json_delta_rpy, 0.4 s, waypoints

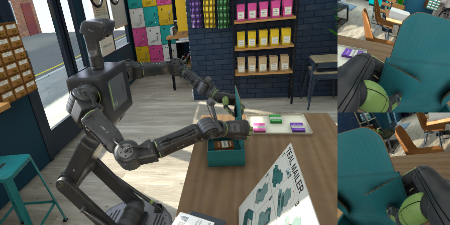R 658 -66 980, 3 82 -58, 99 4 11, 10, tips 13 37 122, 21 62 125, 4 63 124, -12 63 122, -28 61 109. L 636 81 978, 31 -75 -58, -95 -30 -12, 10, tips 14 -37 122, 21 -62 125, 4 -63 125, -12 -64 121, -28 -65 109. Base. Camera 692 -1099 1523, -28 87 -40, 96 26 -12

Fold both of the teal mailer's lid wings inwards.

{"right": {"position": {"x": -1.9, "y": -10.3, "z": 3.6}, "rotation": {"roll": -3.7, "pitch": -2.7, "yaw": -2.2}, "grip": 0.41, "thumb": {"thumb_x": 2.2, "thumb_y": -20.4, "thumb_z": 2.4}, "index": {"index_x": -0.8, "index_y": 15.1, "index_z": 0.2}, "middle": {"middle_x": 0.0, "middle_y": 12.3, "middle_z": 1.1}, "ring": {"ring_x": 0.0, "ring_y": 11.2, "ring_z": 0.0}, "little": {"little_x": -0.3, "little_y": 15.2, "little_z": 0.1}}, "left": {"position": {"x": -1.2, "y": 2.0, "z": 1.2}, "rotation": {"roll": 0.8, "pitch": -0.3, "yaw": 0.6}, "grip": 0.16, "thumb": {"thumb_x": 0.0, "thumb_y": 3.0, "thumb_z": 0.0}, "index": {"index_x": 0.0, "index_y": -3.0, "index_z": 0.0}, "middle": {"middle_x": 0.0, "middle_y": -1.9, "middle_z": -0.2}, "ring": {"ring_x": 0.0, "ring_y": -3.0, "ring_z": 0.0}, "little": {"little_x": 0.1, "little_y": -2.2, "little_z": 0.0}}, "base": {"forward": 0.1, "left": 0.1, "turn_left": 0.0}}
